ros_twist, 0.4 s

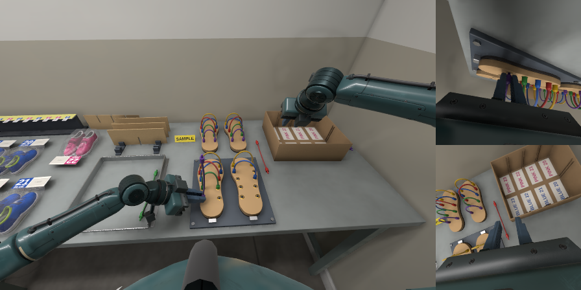R 580 -288 216, 54 -9 -84, -20 -98 -2, 30. L 420 30 51, 24 -75 -62, 95 30 1, 11. Base. Camera 112 -6 540, 75 -5 -66, -7 -100 0

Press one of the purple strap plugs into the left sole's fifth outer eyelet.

right_twist: {linear: {x: 0.000, y: 0.000, z: 0.000}, angular: {x: 0.00, y: 0.00, z: 0.00}}
right_gripper: {position: 0.030}
left_twist: {linear: {x: 0.002, y: -0.002, z: 0.016}, angular: {x: 0.01, y: 0.00, z: 0.00}}
left_gripper: {position: 0.026}
cmd_vel: {linear: {x: 0.000, y: 0.000}, angular: {z: 0.000}}
